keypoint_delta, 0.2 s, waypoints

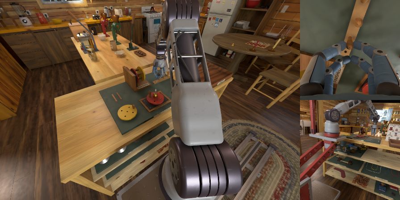R 71 484 780, 0 100 1, 81 1 -59, 11, tips 18 -14 147, 18 14 147, -18 8 144, -18 -7 144. Base. Head -34 44. Camera 1385, 0 70 71, 100 0 0

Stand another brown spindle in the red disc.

R500468497508499493490499507t500505498i500492497m500500500r500499500 B500500500 E501500
